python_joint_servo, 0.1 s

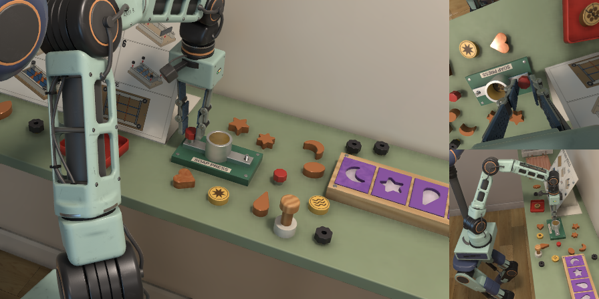R joints -53 28 -48 93 22 69 173, 501 148 998, 0 0 -100, -13 99 0, 27. Torso joints 293. Camera -412 -400 1794, 70 36 -62, 51 -85 9
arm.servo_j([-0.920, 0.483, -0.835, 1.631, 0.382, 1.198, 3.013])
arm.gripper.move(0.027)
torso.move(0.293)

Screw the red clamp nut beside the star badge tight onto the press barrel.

arm.servo_j([-0.920, 0.489, -0.830, 1.630, 0.375, 1.200, 3.003])
arm.gripper.move(0.038)
